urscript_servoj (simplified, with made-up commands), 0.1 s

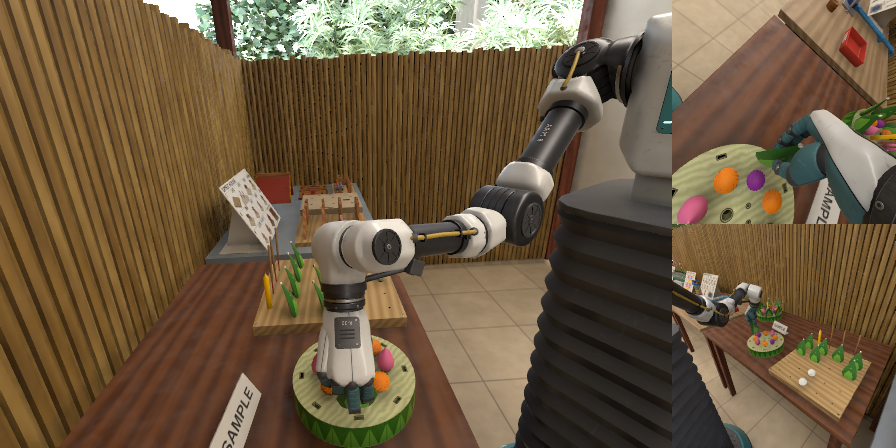R joints 41 -3 59 16 -88 -56, 573 -170 90, -14 -23 -96, 50 82 -27, 9, tips 15 33 124, 24 56 126, 6 58 125, -10 43 56, -22 42 51. Torso joints 448. Base. Camera 788 150 493, -48 -81 -33, -85 52 -4
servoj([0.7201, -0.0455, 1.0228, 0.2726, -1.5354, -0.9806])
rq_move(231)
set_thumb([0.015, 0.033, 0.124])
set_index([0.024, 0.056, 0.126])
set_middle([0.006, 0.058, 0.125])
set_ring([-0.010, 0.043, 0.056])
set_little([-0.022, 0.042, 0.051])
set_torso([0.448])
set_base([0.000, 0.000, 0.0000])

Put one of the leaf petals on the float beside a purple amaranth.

servoj([0.7133, -0.0446, 1.0279, 0.2756, -1.5246, -0.9469])
rq_move(255)
set_thumb([0.016, 0.045, 0.121])
set_index([0.022, 0.050, 0.124])
set_middle([0.006, 0.053, 0.123])
set_ring([-0.010, 0.043, 0.055])
set_little([-0.022, 0.041, 0.051])
set_base([0.000, 0.000, 0.0003])
